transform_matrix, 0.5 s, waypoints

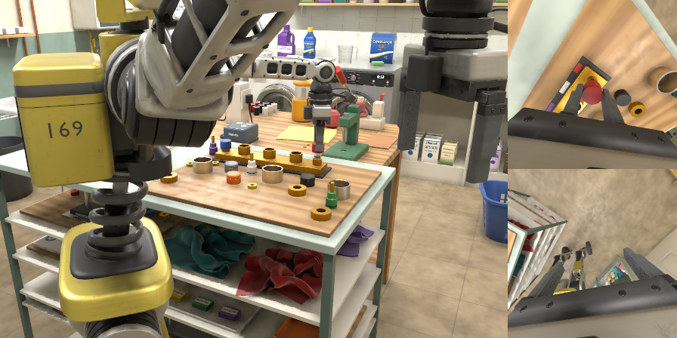R 342 -317 314, 0 0 -100, 0 -100 0, 110. L 556 402 97, 0 0 -100, -35 -94 0, 34. Base. Camera -26 -730 482, 31 89 -34, 95 -33 0
right matrix: 1.000 0.000 0.001 0.342 0.000 -1.000 -0.001 -0.317 0.001 0.001 -1.000 0.314; gripper: 0.110
left matrix: 0.935 -0.353 -0.002 0.556 -0.353 -0.935 0.000 0.402 -0.002 0.001 -1.000 0.097; gripper: 0.034
base: 0.000 0.000 0.000

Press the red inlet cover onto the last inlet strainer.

right matrix: 1.000 -0.001 0.000 0.342 -0.001 -1.000 0.000 -0.316 0.000 0.000 -1.000 0.315
left matrix: 0.936 -0.351 0.001 0.555 -0.351 -0.936 0.002 0.403 0.000 -0.002 -1.000 0.077; gripper: 0.024
